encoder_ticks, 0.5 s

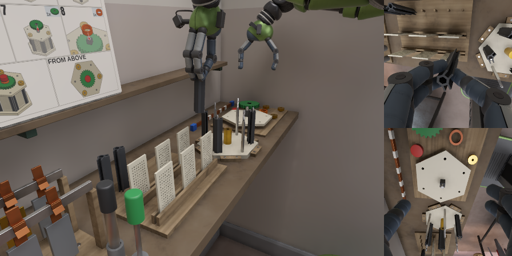R joints 0 -1 99 22 -63 164, 515 -157 202, -6 20 -98, -96 -28 0, 100, tips 0 -59 145, 12 58 147, -12 57 146. L joints 9 3 104 28 -108 90, 478 266 242, 1 24 -97, 2 -97 -23, 3, tips 0 11 146, 12 -9 147, -12 -9 147. Torso joints 842. Base. Camera 134 777 351, 55 -75 -36, -81 -58 -3
2051,2040,3175,2301,1333,3918,100,0,-59,145,12,58,147,-12,57,146,2149,2083,3232,2363,819,3077,3,0,11,146,12,-9,147,-12,-9,147,842,0,0,2048

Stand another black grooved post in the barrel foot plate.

2051,2041,3174,2301,1333,3918,100,0,-58,145,12,58,146,-12,58,146,1935,1968,3361,2161,1105,3856,0,0,0,141,12,-1,144,-12,-2,143,842,0,0,2048
